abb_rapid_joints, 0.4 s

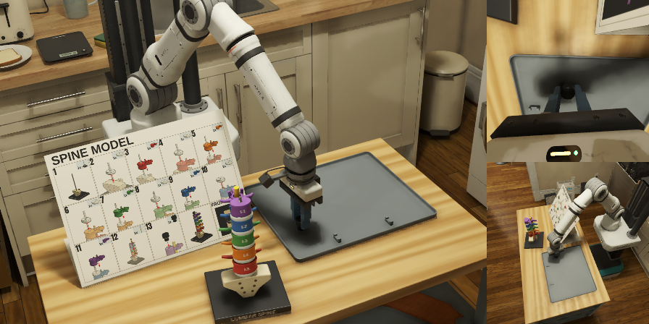R joints -21 37 99 1 45 -77, 576 197 871, -1 0 -100, -99 -13 1, 27. Torso joints 464. Base. Camera 1769 -372 1893, -79 29 -54, 38 92 -6
MoveAbsJ [-20.7,36.6,99.1,0.6,44.9,-77.5], vmax, fine, tool0;
g_MoveTo 26.5;
Set_torso [464.4];
Set_base [0.0,0.0,0.0];

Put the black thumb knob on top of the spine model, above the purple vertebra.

MoveAbsJ [-20.7,34.9,98.6,0.6,47.1,-77.4], vmax, fine, tool0;
g_MoveTo 0.0;
